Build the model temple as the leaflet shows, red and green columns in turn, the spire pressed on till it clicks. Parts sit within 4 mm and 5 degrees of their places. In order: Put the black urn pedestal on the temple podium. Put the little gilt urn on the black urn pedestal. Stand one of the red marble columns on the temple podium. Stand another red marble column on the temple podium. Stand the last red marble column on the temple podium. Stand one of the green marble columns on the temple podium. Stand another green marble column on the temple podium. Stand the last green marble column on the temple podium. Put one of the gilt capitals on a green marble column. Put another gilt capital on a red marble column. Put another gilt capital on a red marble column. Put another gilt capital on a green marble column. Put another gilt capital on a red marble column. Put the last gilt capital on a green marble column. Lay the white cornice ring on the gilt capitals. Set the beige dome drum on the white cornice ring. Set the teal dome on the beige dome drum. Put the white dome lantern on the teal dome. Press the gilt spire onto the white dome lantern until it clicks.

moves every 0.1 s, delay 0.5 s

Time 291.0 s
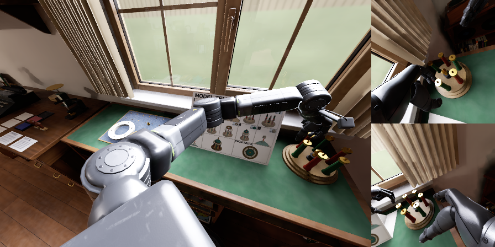C542 R650595279453560565583504556096t515488623i521606624m504606625r487607622l472604602e609574167 L613600332501600499402501483051t515486625i524420625m506420625r490460566l478460559e513569340 E554541

L440496516
L441497518499499501500
L442498520
L442498521500499501500
L442498523
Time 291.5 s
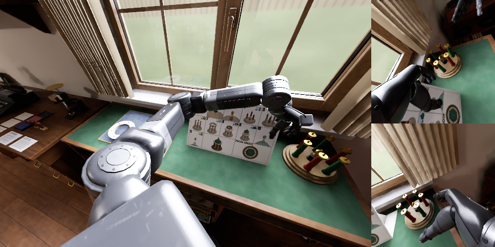C542 R650595278453560565583504556096t515488623i521606624m504606625r487607622l472604602e610574167 L585595332501600500402501481053t515487625i524419625m506419625r490460566l479461560e488570352 E554541

L443498523500498500500
L444499522
L444498522
L444498522500499501500
L444499522
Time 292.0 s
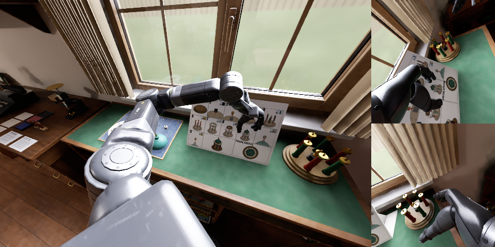C542 R650595278453560565583504556096t515488623i521606624m504606625r487607622l472604602e610574167 L555594341501600500402501479053t515487625i524419625m506419625r490460566l479461560e458567355 E554541

L444500522500499501500
L443500523500499500500e458470462
L444502522500499500500
L444503522500497500500
L445506521500496501500
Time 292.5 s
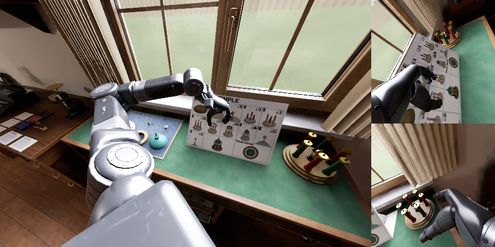C542 R650595279453560565583504556096t515488623i521606624m504606625r487607622l472604602e611574167 L527593353501600500403501477053t515487625i524419625m506419625r490460566l479461560e426555345 E554541

L445507522500492501500
L445509522500486500500
L445510522500481500500
L446511521500479501500
L446513521500479501500
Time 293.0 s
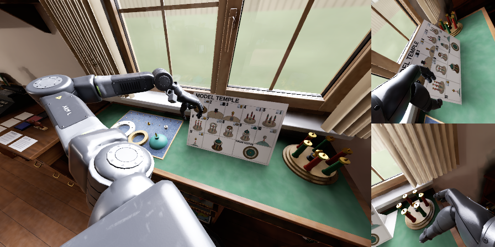C542 R650595279453560565583504556096t515488623i521606624m504606625r487607622l472604602e611574167 L499595365501600500403501475053t515487625i524419625m506419625r490460566l479461560e405540327 E554541

L446515521500480501500
L447516521500480500500
L447516521500479500500
L447516521501479501500
L447516521501480501500
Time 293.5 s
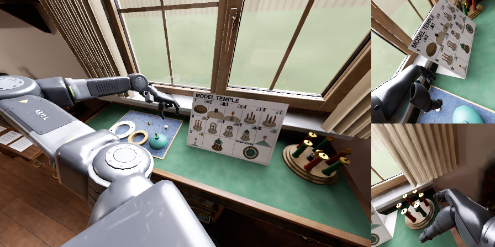C542 R650595279453560565583504556096t515488623i521606624m504606625r487607622l472604602e611574167 L471600376501600500413500451053t515487625i524419625m506419625r490460566l479461560e397534312 E554541

L447516520500480501500
L447516521500480501500
L447516521500479501500
L448515521501480500500
L448515521501480500500
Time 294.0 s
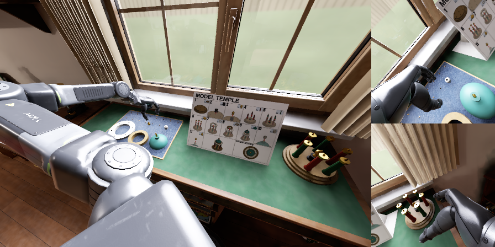C542 R650595279453560565583504556096t515488623i521606624m504606625r487607622l472604602e611574167 L443608387501600500436500423053t515487625i524419625m506419625r490460566l479461560e394533305 E554541

L448516521500479501500
L451518520500483501500
L456520518500490501500
L467521514501495501500
L479521509
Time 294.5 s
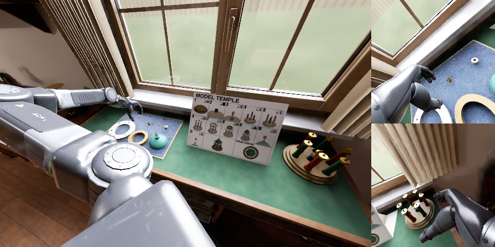C542 R650595279453560565583504556096t515488623i521606624m504606625r487607622l472604602e611574167 L416617398501600500467500406053t515487625i524419625m506419625r490460566l479461560e394536307 E554541

L490516504
hold
L501500500
hold
hold
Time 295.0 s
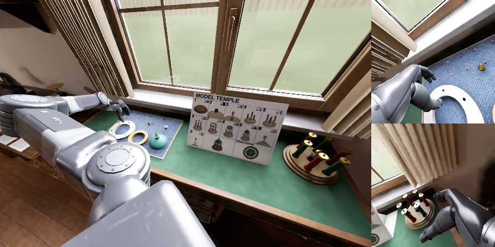C542 R650595279453560565583504556096t515488623i521606624m504606625r487607622l472604602e611574167 L392627408501600500491500400053t515487625i524419625m506419625r490460566l479461560e396547314 E554541

hold
hold
L502499499
L503499498
hold
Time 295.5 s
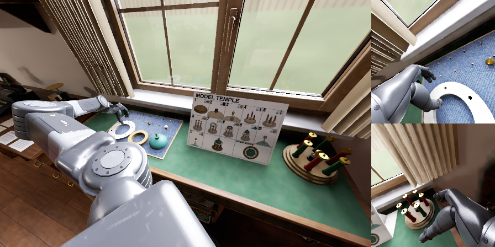C542 R650595278453560565583504556096t515488623i521606624m504606625r487607622l472604602e611574167 L389632409500600500491500400053t515487625i524419625m506419625r490460566l479461560e396551315 E554541

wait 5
L501507500t500493500i500505500m500505500
L501515500
L502518501t500493500i500505500m500505500
L502514501t500495500i500505500m500505500
L501507500t500496500i500505500m500505500
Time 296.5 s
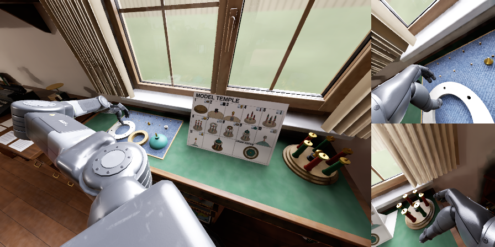C542 R650595279453560565583504556096t515488623i521606624m504606625r487607622l472604602e611574167 L390632409500600500491500400053t515487625i524419625m506419625r490460566l479461560e396551315 E554541

Lt500496500i500505500m500505500
Lt500495500i500505500m500505500
L501499499t500495500i500505500m500505500
Lt500499500i500505500m500505500
Li500505500m500505500
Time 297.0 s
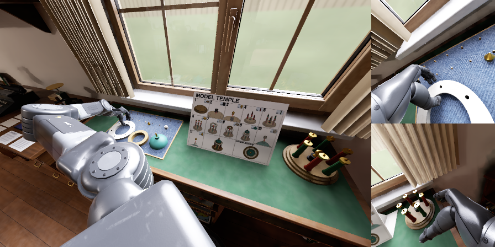C542 R650595279453560565583504556096t515488623i521606624m504606625r487607622l472604602e611574167 L390638409500600500491500400039t515479625i524425625m506425625r490460566l479461560e397555317 E554541

Lt500492498i499502499m500502499r500500499
Lt501483495i499505498m500505497r500500497l500500498
Lt502474492i499509497m500509496
Li499511497m500510496r500500497l501500497
L501496500r500500497
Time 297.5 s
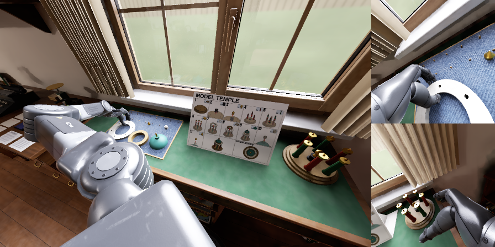C542 R650595279453560565583504556096t515488623i521606624m504606625r487607622l472604602e611574167 L390639409500600500491500400029t515476625i524432626m506432626r490460566l479461560e397555317 E554541

L501492500r500500497l501500498
L501488500r500500497l500500498
L501485499r500500497l500500498
L500485499
L501484499499500500500t503476492r500499497l500499498
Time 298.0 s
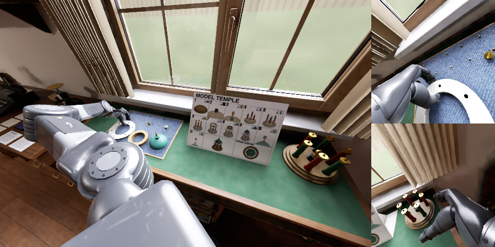C542 R650595279453560565583504556096t515488623i521606624m504606625r487607622l472604602e611574167 L390639409500600500491500400026t515473624i524433625m507433625r490460563l479460558e397555317 E554541

L506481498
L513476495
L527473489499502500500r499499499l500499498
L539473484500504500500
L547476481500509500500e501467490
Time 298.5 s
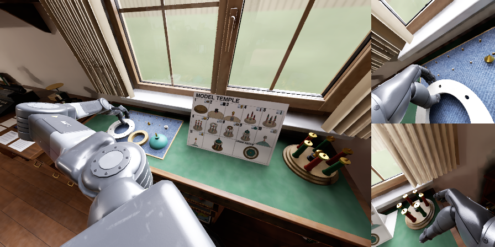C542 R650595278453560565583504556096t515488623i521606624m504606625r487607622l472604602e611574167 L390635409500600501491501400026t515474624i524433625m507433625r490460559l479460554e397552315 E554541

L549479480499513500500r500499499
L550481480499515500500
L551482480499515499500
L549483481499514499500
L546484482499513500500
